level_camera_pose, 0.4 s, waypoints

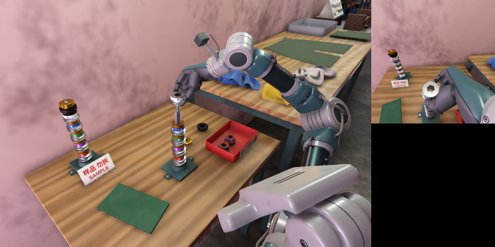R -24 321 613, -52 82 -23, -41 0 91, 27, tips 15 17 124, 14 74 125, 6 45 63, -10 43 56, -22 42 51. Camera 619, -1 56 83, 100 1 0
R494580403448582477459500591027t500500500i500500500m500500500r500500500l500500500

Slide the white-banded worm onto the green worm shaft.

R494588403448583478460499592012t502527493i504474493l501499500
